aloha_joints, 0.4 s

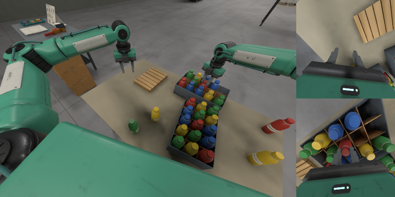R joints 102 26 -114 72 -73 77 -95, 717 -185 143, -1 0 -100, -68 -73 0, 28. L joints 93 55 -84 104 94 -97 77, 576 300 221, 0 0 -100, 47 -88 0, 48. Torso joints 585. Base. Head 18 51. Camera 128 24 589, 59 19 -78, 31 -95 0
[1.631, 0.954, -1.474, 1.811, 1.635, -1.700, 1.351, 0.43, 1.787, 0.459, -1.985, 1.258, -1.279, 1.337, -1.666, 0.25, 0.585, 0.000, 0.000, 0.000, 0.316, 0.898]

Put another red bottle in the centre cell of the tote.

[1.630, 0.954, -1.474, 1.811, 1.635, -1.700, 1.351, 0.43, 1.778, 0.457, -1.986, 1.253, -1.282, 1.332, -1.669, 0.43, 0.585, 0.000, 0.000, 0.000, 0.313, 0.898]
